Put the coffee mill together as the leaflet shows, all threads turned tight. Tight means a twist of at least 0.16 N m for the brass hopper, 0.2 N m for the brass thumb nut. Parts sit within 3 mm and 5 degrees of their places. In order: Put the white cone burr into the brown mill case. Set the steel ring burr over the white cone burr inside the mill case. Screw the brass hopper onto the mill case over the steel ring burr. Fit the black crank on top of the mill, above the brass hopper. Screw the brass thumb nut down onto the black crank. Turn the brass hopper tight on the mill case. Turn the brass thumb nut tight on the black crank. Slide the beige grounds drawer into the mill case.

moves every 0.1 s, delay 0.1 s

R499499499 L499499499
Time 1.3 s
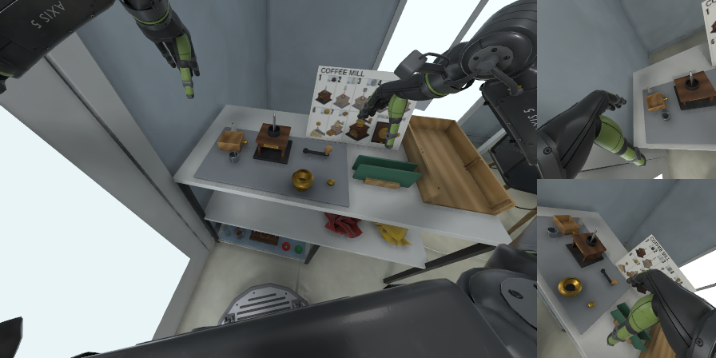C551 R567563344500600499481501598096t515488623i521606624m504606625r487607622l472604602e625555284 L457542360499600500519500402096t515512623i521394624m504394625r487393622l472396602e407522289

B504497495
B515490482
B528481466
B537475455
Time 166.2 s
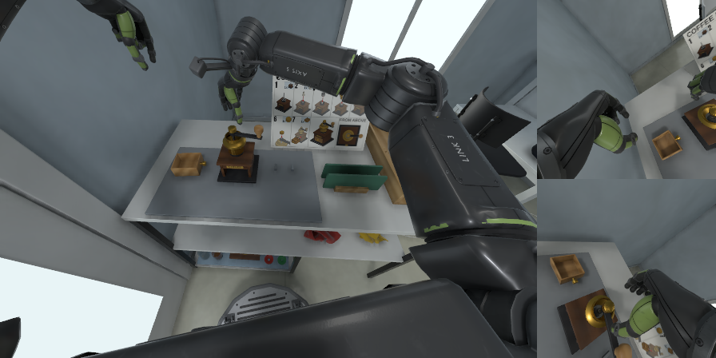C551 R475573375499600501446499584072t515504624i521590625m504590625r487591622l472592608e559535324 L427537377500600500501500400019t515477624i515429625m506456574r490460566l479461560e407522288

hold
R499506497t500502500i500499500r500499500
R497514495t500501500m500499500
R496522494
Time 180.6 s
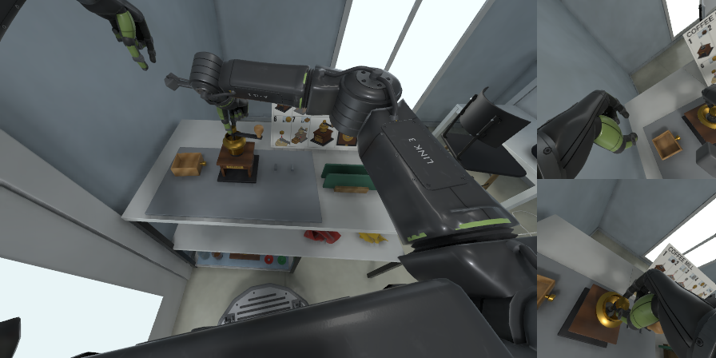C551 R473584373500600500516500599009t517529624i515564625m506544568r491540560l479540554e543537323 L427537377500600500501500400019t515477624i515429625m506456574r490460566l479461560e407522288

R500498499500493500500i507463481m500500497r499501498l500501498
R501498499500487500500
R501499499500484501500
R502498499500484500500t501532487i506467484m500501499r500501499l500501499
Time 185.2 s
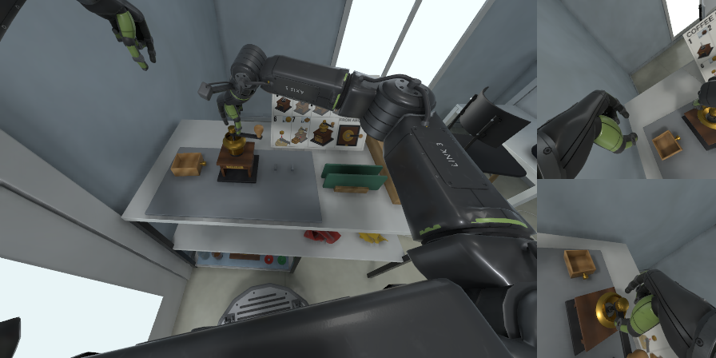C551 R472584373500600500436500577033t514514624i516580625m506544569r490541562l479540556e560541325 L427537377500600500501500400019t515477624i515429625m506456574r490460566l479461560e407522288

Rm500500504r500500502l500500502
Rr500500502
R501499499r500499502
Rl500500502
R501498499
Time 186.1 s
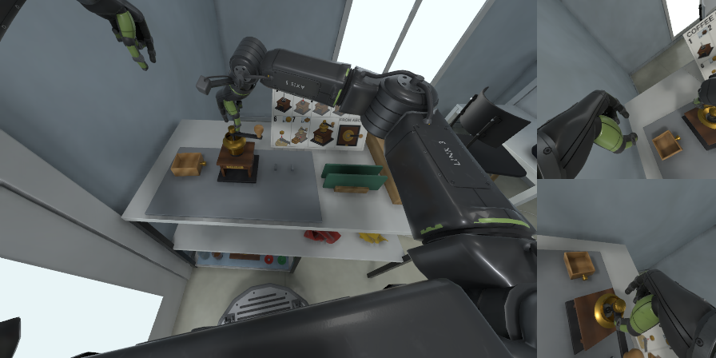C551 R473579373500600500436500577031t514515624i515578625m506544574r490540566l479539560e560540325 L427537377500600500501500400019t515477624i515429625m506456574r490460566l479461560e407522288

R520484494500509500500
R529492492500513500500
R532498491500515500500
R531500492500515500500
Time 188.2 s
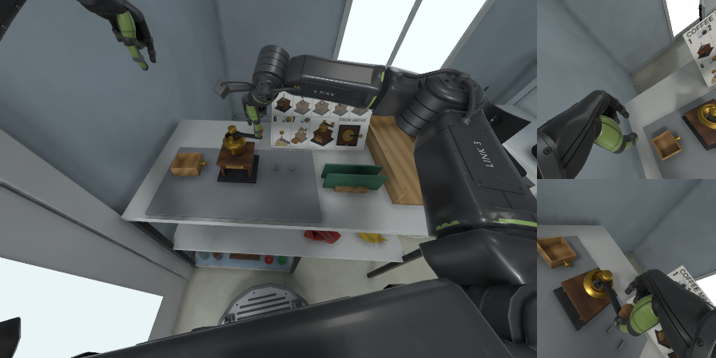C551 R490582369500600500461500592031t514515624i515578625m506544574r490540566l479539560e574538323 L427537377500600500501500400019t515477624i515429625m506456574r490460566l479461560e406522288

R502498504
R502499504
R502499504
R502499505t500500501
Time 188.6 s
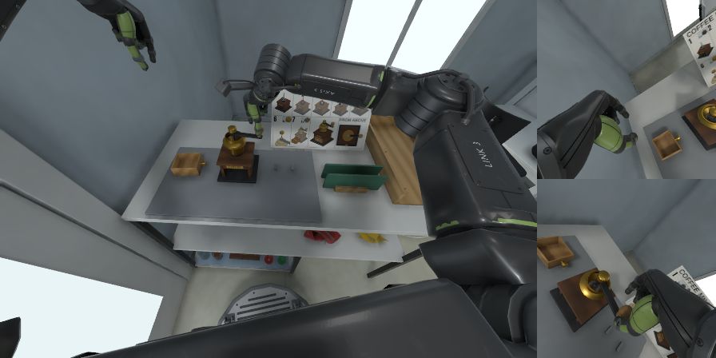C551 R491582371500600500461500592031t515515624i515578625m506544574r490540566l479539560e574538323 L427537377500600500501500400019t515477624i515429625m506456574r490460566l479461560e406522288

R502499505
R502499504
R503499504t500502500
R503499505
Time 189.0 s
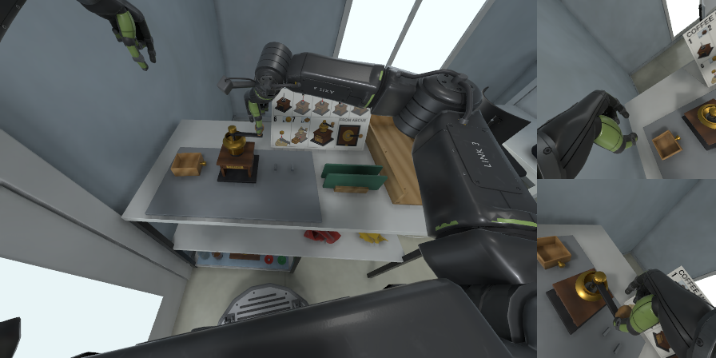C551 R491582373500600500461500592033t515513625i515578625m506544574r490540566l479539560e574538323 L427537377500600500501500400019t515477624i515429625m506456574r490460566l479461560e407522288

R503499505t500503500
hold
hold
Rt500502499
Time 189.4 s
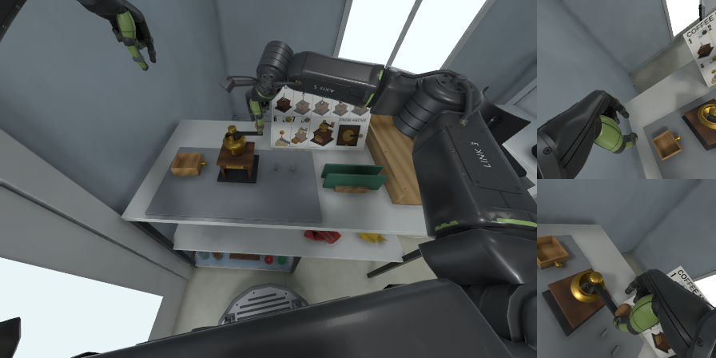C551 R492582375500600500461500592031t515515625i515578625m506544574r490540566l479539560e573538323 L427537377500600500501500400019t515477624i515429625m506456574r490460566l479461560e406522288

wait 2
R500498497
R499496494
R498490493t499500500
R499485495t499503500i500497500
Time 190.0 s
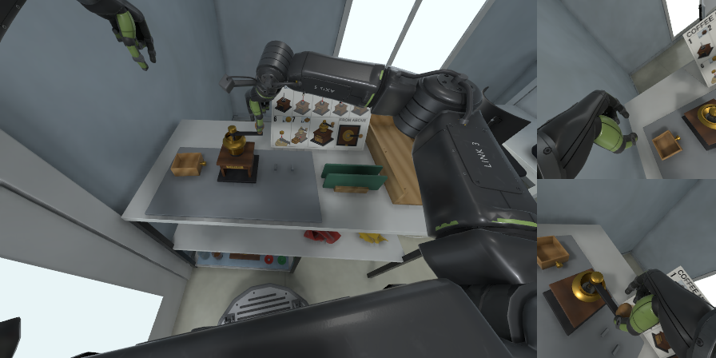C551 R492581374500600500461500592030t515517624i515578625m506544574r490540566l479539560e574537323 L427537377500600500501500400019t515477624i515429625m506456574r490460566l479461560e406522288

R495484497500498500500t500504500i500495500
R490486499500495500500
R482490499500490500500t500503500i500495500
R474495499500486500500t500503500i500496500
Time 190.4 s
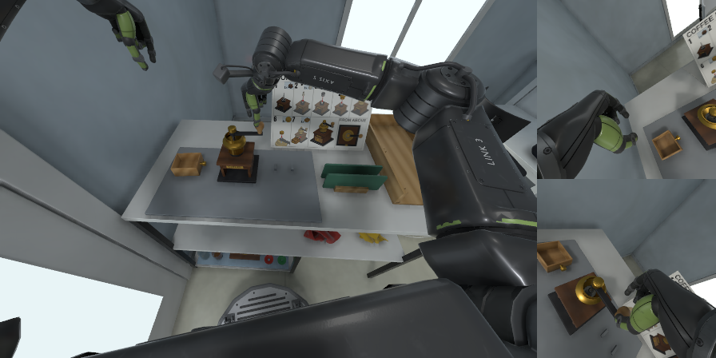C551 R489575373500600500458500591024t515520624i515574625m506544574r490540566l479539560e572535323 L427537377500600500501500400019t515477624i515429625m506456574r490460566l479461560e406522288

R470499499500484500500t500499500i500499500
R470500498501484500500t501510499i502490498m500500499r500500499l500501498
R477503498501487500500t500501500i500497500m500500501r500500501l500500499
R486507498500492500500t501510498i501489498m500500499r500500499l500500498
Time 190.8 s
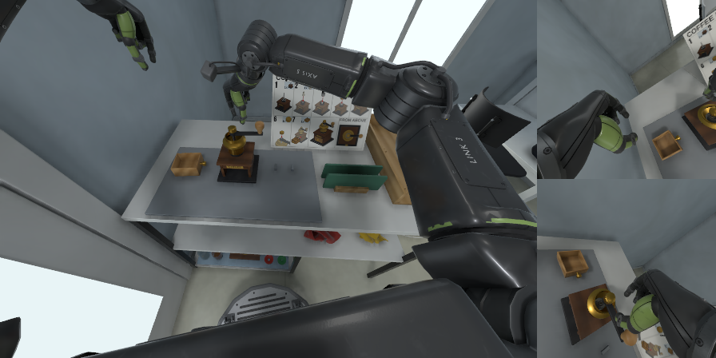C551 R477575373500600500439500579019t515523624i516570625m506544573r490540566l479539559e563536324 L427537377500600500501500400019t515477624i515429625m506456574r490460566l479461560e407522288

R493511499500496500500t499497501i499504501m500500501r500500501l500500501
R497515499500498501500
R499517499
R501515499
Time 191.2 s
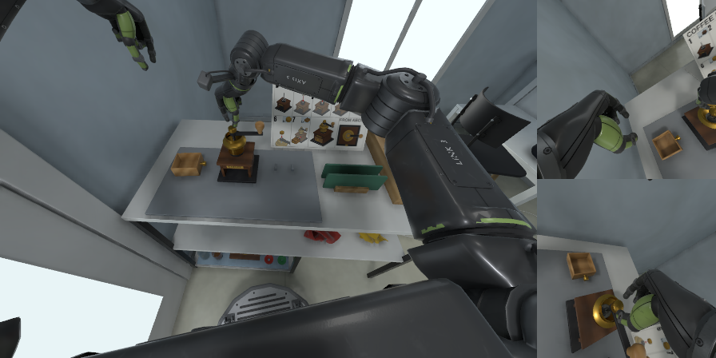C551 R472581373500600500432500573017t515524624i515569625m506544574r490540566l479539559e560540325 L427537377500600500501500400019t515477624i515429625m506456574r490460566l479461560e407522288

R501509499
hold
hold
hold
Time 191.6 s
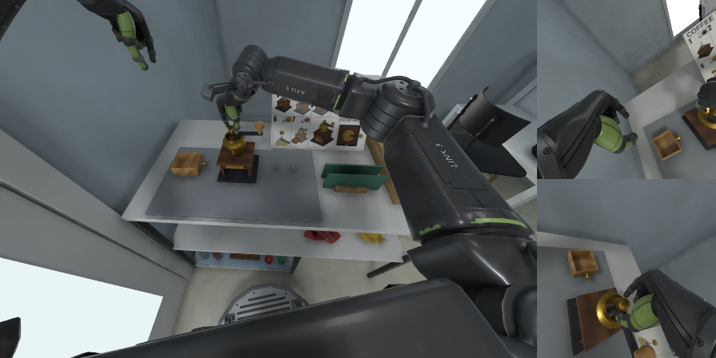C551 R472584373500600500432500574018t515524625i515570625m506544574r490540566l479539560e560542325 L427537377500600500501500400019t515477624i515429625m506456574r490460566l479461560e407522288

R502502499t500501500i500499500
R503505499t500506500i500495500
hold
R501500499501499500500t500506500i500495500
Rt500501500i500498500
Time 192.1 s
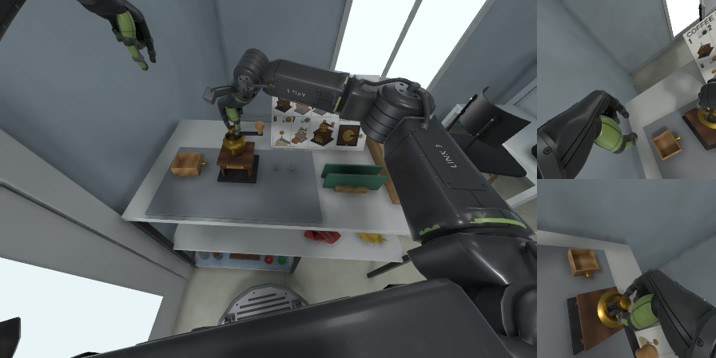C551 R473586373500600500432500574013t515527625i515567626m506544574r490540566l479539560e561542325 L427537377500600500501500400019t515477624i515429625m506456574r490460566l479461560e407522288

Rt501515496i502485496m500500498r500500498l500500499
Rt503528489i504472489m500500497r500500497l501500497
Rt505537483i507464482m500500497r500500497
Ri507465483m500500497r500500497l501501497
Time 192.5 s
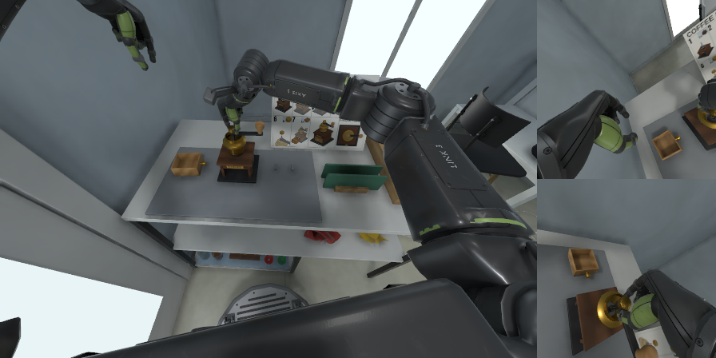C551 R473586373500600501432499573010t514530624i515565625m507544572r490540564l479539557e561543325 L427537377500600500501500400019t515477624i515429625m506456574r490460566l479461560e407522288

Rt505536483i507464482m500500497r500500497
Rm500500497r500500497l500500498
Rm500500497r500500497l500500498
hold
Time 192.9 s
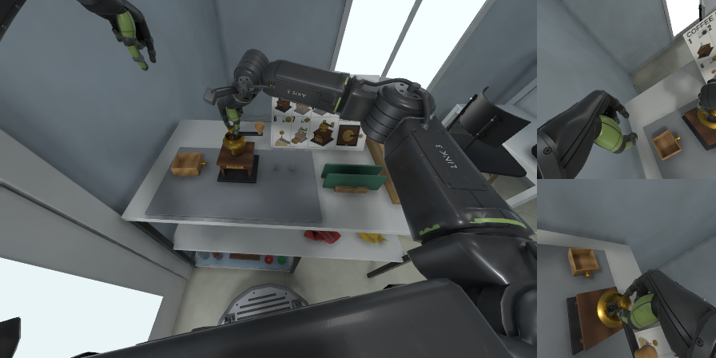C551 R473586373500600501432499573009t515531624i516565625m507544568r490540561l479540555e561543325 L427537377500600500501500400019t515477624i515429625m506456574r490460566l479461560e406522288

Rm500500497r500501497l500501498
hold
Rm500500497l500501498
Rr499501498
hold
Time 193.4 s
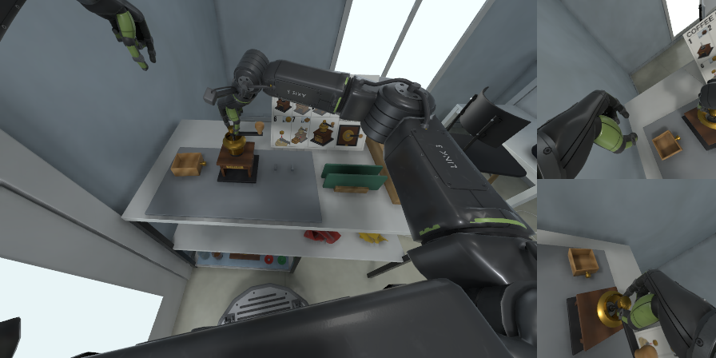C551 R473586373500600501432499573009t515531624i516565625m507544564r490541557l478541552e561543325 L427537377500600500501500400019t515477624i515429625m506456574r490460566l479461560e406522288

R501499499500502500500m500501499r500501499
R501499499500507500500
R501499499500513500500
R500498499500516500500
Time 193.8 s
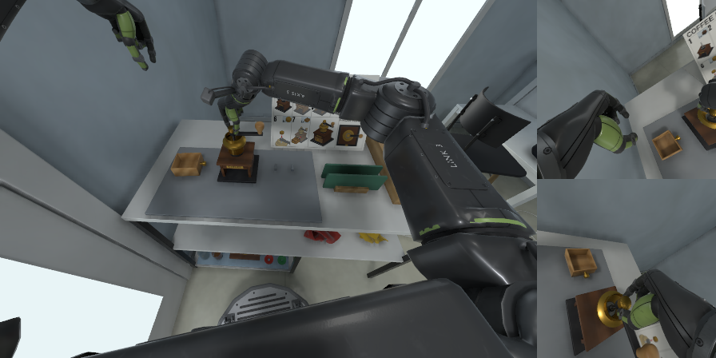C551 R473586373500600501437499578009t515531624i516565625m507545563r490542556l478541551e560542325 L427537377500600500501500400019t515477624i515429625m506456574r490460566l479461560e407522288

R500498499500516500500
R501499499500516500500
R501499499500515500500
R501498499500510500500
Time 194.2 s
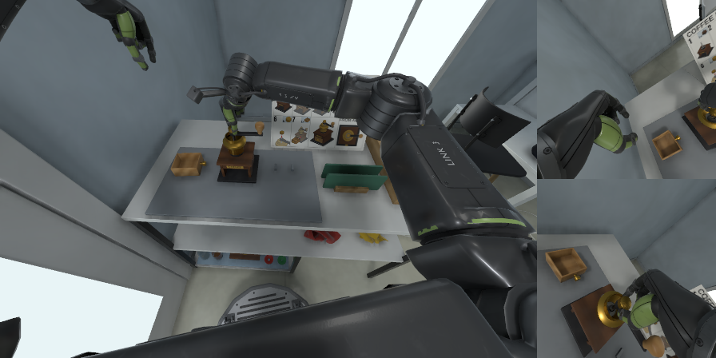C551 R473586373500600501460499591009t513531624i516565625m507545563r490542556l478541551e557540325 L427537377500600500501500400019t515477624i515429625m506456574r490460566l479461560e407522288

hold
hold
Rt508536483r499501499
hold
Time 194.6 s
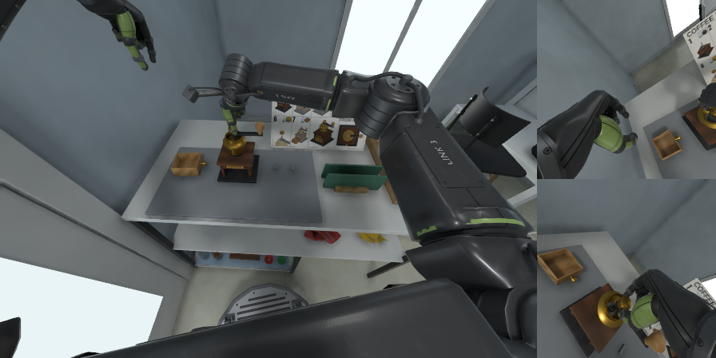C551 R473586373500600501462499593009t513531624i516565625m507545563r490542556l478541551e556539325 L427537377500600500501500400019t515477624i515429625m506456574r490460566l479461560e407522288

hold
R502498499
hold
hold
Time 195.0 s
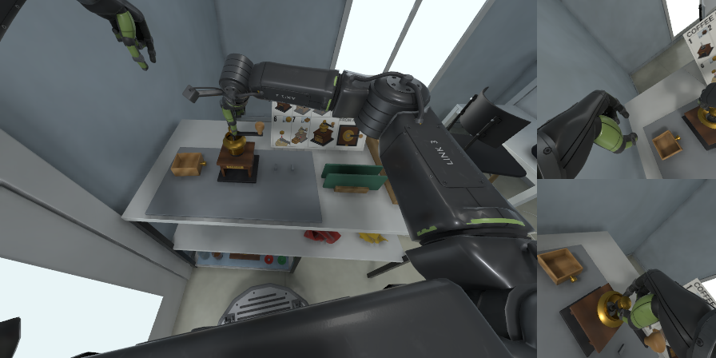C551 R473586373500600501462499593009t514530624i516565625m507545563r490543556l478541551e556539325 L427537377500600500501500400019t515477624i515429625m506456574r490460566l479461560e407522288

R502498499500506500500
R501498499500511500500
R501498499500513500500
R501498499500512500500
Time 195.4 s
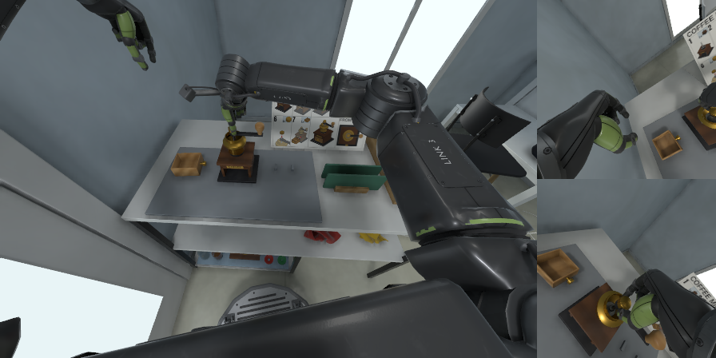C551 R473586373500600501472500596010t515530624i516565625m507545563r490543556l478541551e555539325 L427537377500600500501500400019t515477624i515429625m506456574r490460566l479461560e407522288

R501498499500508500500
Rt508536483
hold
hold
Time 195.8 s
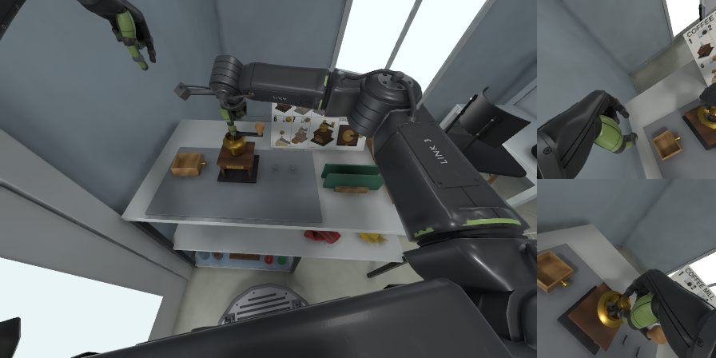C551 R473586373500600501481499598010t514530624i516565625m507545563r490543556l478541551e552538325 L427537377500600500501500400019t515477624i515429625m506456574r490460566l479461560e407522288

R501498499500507500500
R501498499500514500500
R501498499500516500500
R501498499500515500500
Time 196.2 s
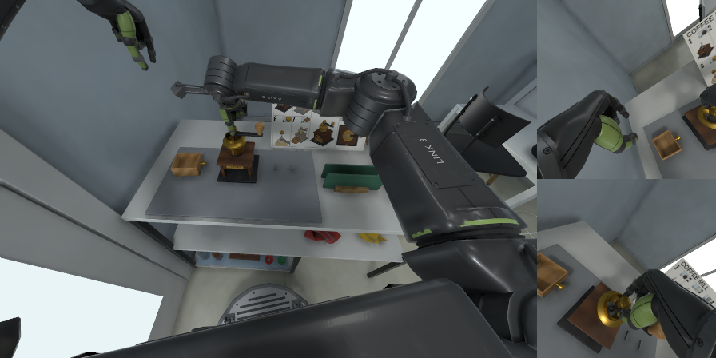C551 R473586373500600501494499600010t514530624i516565625m507545563r490543556l478541551e550538324 L427537377500600500501500400019t515477624i515429625m506456574r490460566l479461560e407522288

R501498499500510500500
hold
hold
Rt508528489i503472489
